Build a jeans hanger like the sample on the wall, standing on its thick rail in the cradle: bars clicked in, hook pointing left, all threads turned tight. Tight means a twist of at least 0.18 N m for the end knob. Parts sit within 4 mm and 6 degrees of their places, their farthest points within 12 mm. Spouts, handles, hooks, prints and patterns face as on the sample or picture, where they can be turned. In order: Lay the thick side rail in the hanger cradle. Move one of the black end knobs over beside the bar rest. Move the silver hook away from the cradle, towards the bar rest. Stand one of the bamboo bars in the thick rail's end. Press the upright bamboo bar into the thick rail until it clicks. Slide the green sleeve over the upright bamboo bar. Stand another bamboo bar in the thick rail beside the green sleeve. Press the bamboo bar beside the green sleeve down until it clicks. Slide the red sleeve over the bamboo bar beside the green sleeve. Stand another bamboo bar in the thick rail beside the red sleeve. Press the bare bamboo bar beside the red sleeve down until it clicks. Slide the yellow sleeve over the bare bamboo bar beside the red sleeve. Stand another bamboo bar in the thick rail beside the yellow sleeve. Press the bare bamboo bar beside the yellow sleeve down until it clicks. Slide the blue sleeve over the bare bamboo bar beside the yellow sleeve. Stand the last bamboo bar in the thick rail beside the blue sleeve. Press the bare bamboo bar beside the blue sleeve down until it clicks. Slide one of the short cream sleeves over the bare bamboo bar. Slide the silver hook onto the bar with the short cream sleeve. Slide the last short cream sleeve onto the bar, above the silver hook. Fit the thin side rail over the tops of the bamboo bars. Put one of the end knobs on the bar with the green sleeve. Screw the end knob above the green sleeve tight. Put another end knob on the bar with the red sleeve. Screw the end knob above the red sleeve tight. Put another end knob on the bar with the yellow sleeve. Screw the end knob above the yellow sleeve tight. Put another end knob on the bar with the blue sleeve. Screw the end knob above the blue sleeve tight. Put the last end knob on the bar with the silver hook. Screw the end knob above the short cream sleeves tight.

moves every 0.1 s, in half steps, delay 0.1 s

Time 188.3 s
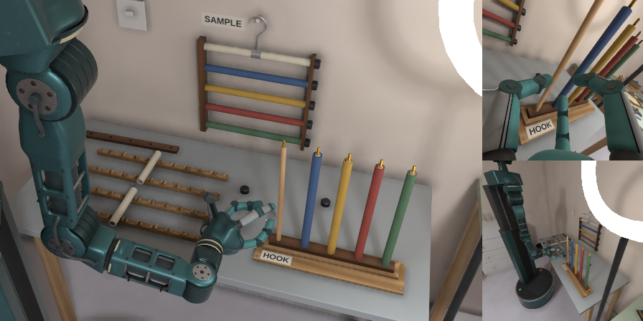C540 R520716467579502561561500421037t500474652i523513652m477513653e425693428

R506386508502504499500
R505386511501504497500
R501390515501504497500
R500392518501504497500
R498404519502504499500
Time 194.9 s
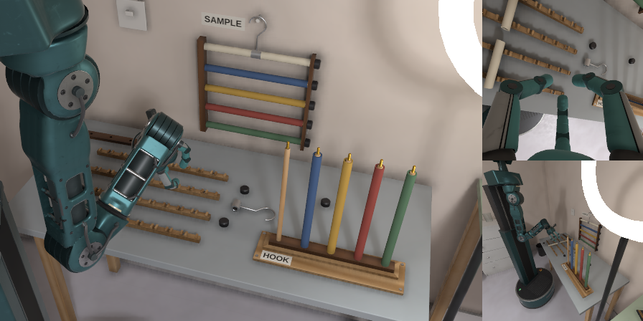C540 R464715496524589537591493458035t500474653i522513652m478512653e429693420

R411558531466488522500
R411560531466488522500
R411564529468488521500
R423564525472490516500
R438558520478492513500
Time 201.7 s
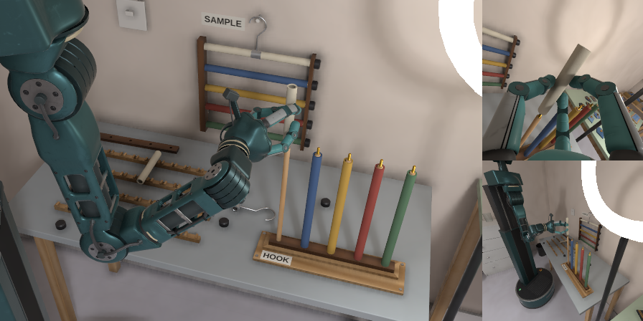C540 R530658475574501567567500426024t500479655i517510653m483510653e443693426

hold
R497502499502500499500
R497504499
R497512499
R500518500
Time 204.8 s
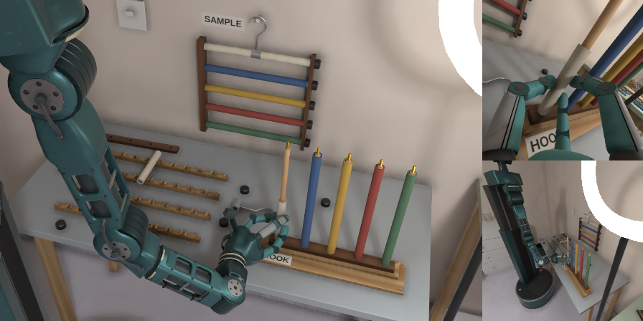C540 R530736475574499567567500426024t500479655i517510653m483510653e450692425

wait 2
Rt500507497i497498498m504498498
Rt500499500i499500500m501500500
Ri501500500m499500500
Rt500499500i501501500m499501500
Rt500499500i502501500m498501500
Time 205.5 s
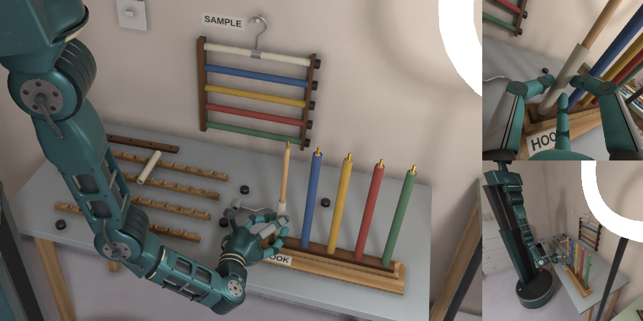C540 R530736475574500567567500426028t500476655i518511653m482510653e450692425

R500500500t500498499i503502500m497502500
Rt500493498i508505499m492504499
Ri509505499m490506499
Rt500497499i505503500m495503500
Rt500500499i500500501m499500500
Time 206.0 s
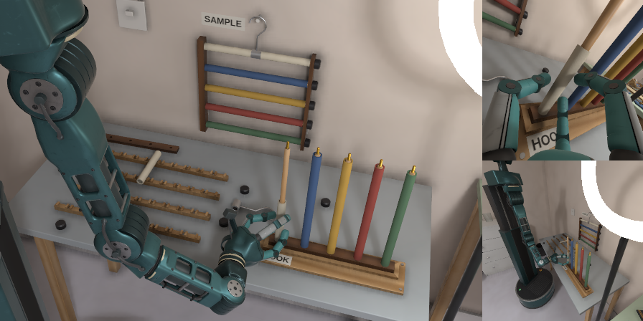C540 R530736475574500567567500426044t500470653i526515652m474515652e450692425

R496500496t500501499i498499500
R487500488
R476500479
R463500467
R455496469493498504500
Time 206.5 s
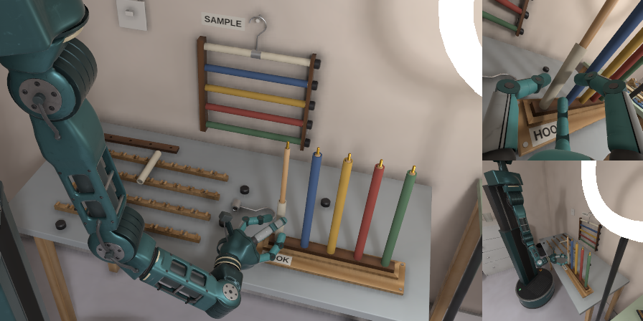C540 R526736472574500567567500426042t500471652i525514652m474515652e447692425

R453492486482492509500
R460490505474490515500
R470490520471490517500
R477492530469490518500
R482496536467488519500
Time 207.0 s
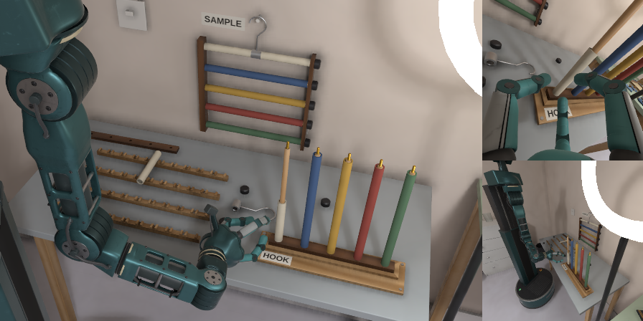C540 R516735471568521570572494431042t500471652i525514652m474515652e432693426

R487498536468488521500
R488498539470490520500
R489498541469490518500
R488500544467490519500
R490500543467490519500
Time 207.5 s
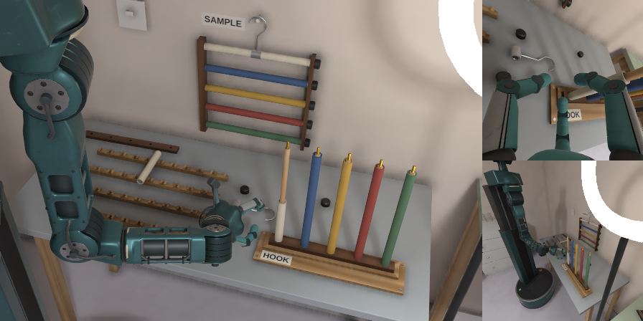C540 R512735481556551565580488441042t500471652i525514652m474515652e429693426

R490502543468490521500
R491502545468490521500
R492502547467490519500
R489502546467492519500
R489502546467492519500
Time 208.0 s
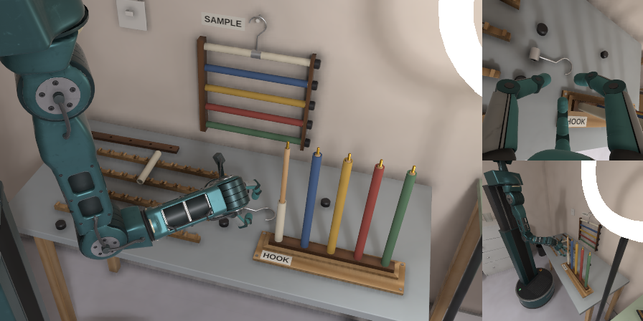C540 R509736492540577550587486452042t500471652i525514652m474515652e439693428

R491502545468492521500
R493502544468492521500
R495504543468492521500
R496506540468490521500
R500508536469490522500
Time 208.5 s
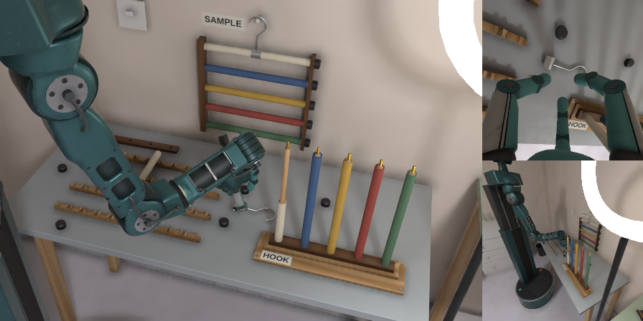C540 R506738502523594527592488462042t500471652i525514652m474515652e455690440

R504512534469490522500
R507514528473492522500
R508518521477492521500
R506520513483494515500
R503518505489496510500
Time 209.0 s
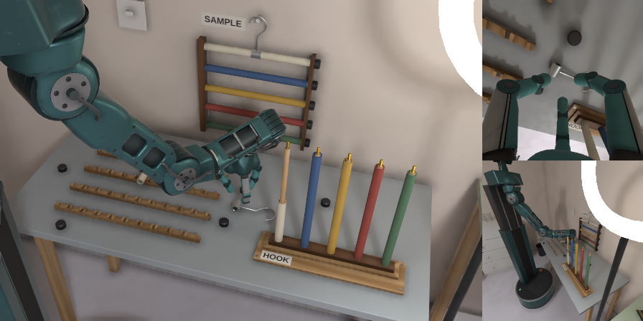C540 R507742509504600504596498471042t500471652i525514652m474515652e471679457

R500512500494498505500
R500504500
hold
hold
Rt500492500i496498501m504498501
hold
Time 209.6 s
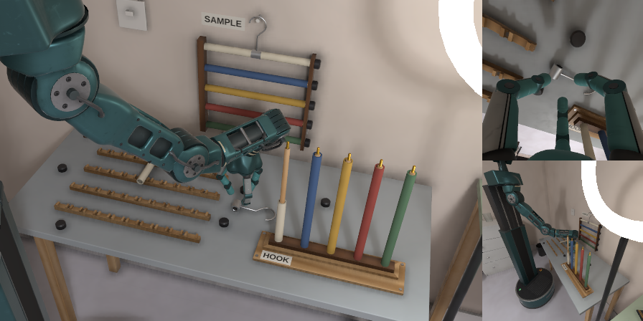C540 R507744509500600500596500473042t500470652i525514652m474515652e475674462

hold
Ri496498501m504498501
Ri496498500m504498500
Ri495497500m505497500
Ri494497499m506497499
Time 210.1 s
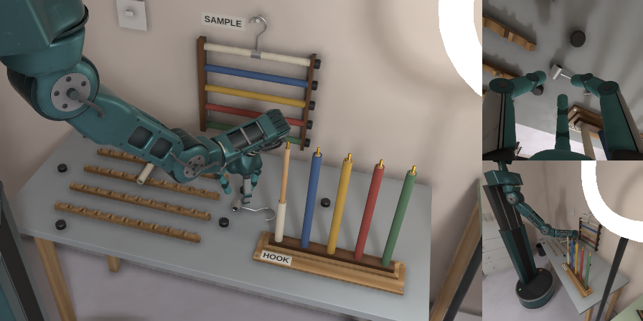C540 R507744509500600500596500473038t500463652i519511654m480511654e475674462

Rm505497499
hold
hold
R500506500
R500514500501498502500
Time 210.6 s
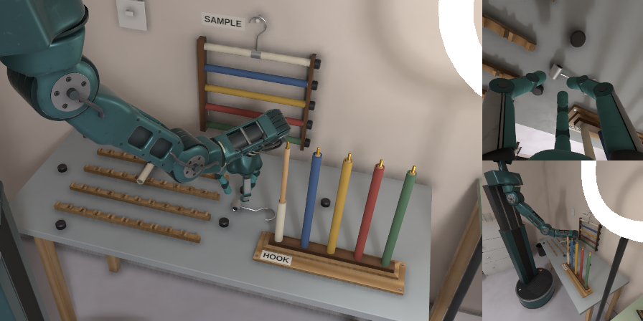C540 R507744509500600500596500473030t500463652i514508653m486508653e475674462

R500528500501496502500
R500538500500496500500
R497544499500496500500
R500540500
R500530500
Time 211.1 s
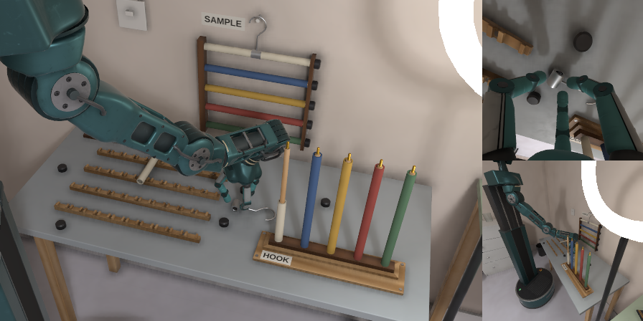C540 R507753509500600500597501476030t500463652i514508653m486508653e478671464

R501520502
R500510500
hold
hold
Rt500505502i495497499m505497499
hold
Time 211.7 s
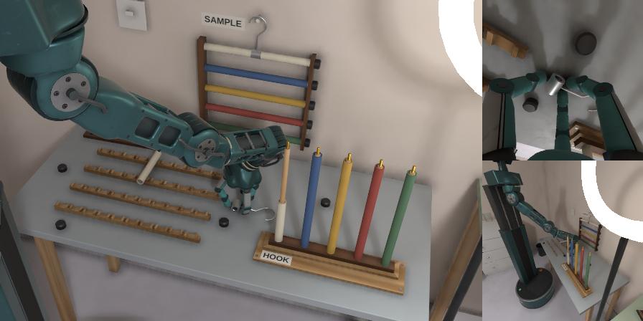C540 R507756509500600500597500476029t500463652i514508653m486508652e480668466

Rt500505503
Rt500506502i498499500m502499500
Rt500506502i498499500m502499500
Rt500506502i497499500m502499500
Rt500509500i497498499m503498499
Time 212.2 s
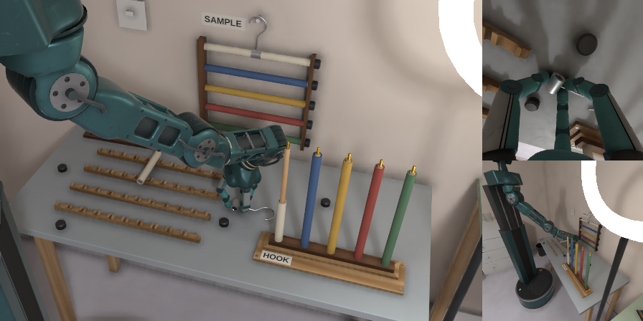C540 R506755510499600501597502476019t500468657i509505652m491505652e481667466

Ri497498499
Rm504498499
Rt500507499
Rt500506499m503499499
Ri497499499m503499499
R504508498i497499499m503499499
R504500498
R504486498
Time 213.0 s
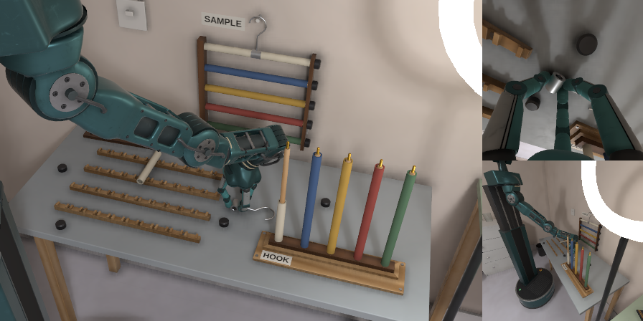C540 R507755509499600501597501476016t500470658i508505653m492505653e480668466

R502462499
R503440501501502497500t500506499
R511428504504506491500
R519420506507514483500t500507499
R524420508512520479500
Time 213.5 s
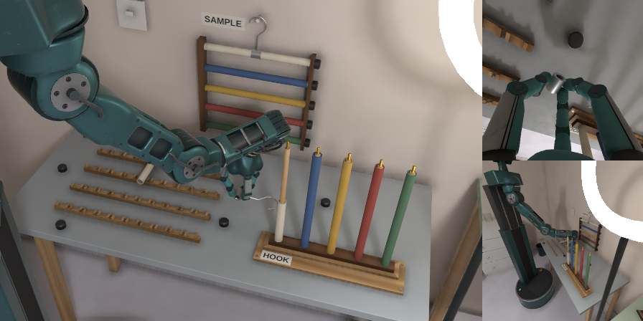C540 R509742510503600503596497473016t500471658i508505653m492505653e475674461

R528424506514522475500t500507499i497498498m504498498
R530426501515522472500
R527426495516522470500
R523424493517522471500
R523424493517522471500
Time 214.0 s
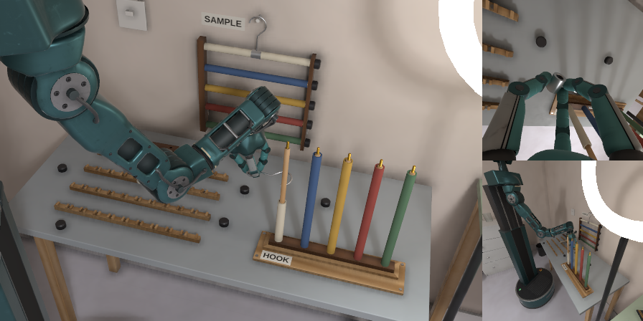C540 R516723511528595513586481454015t500471659i508505653m492505653e468681454

R525422492515522472500
R524424490514522470500
R523422488516522470500
R522422487516522470500
R521422485517522471500
